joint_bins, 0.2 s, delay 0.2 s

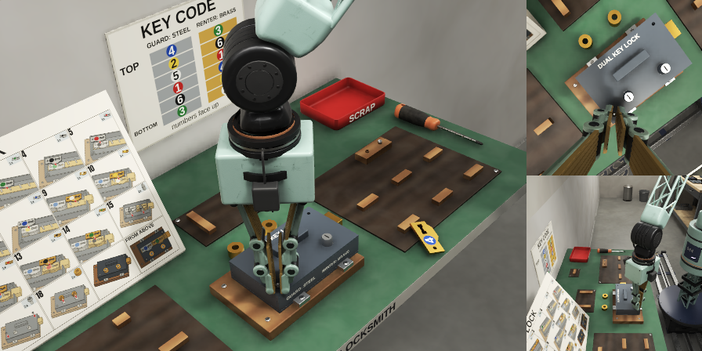R joints -17 48 94 0 37 95, 829 247 80, 0 0 -100, -98 -21 0, 7. Torso joints 160. Base. Camera 619 887 750, 26 -77 -59, -96 -26 -8

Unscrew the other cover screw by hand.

128 128 128 128 128 76 0 128 128 128 128
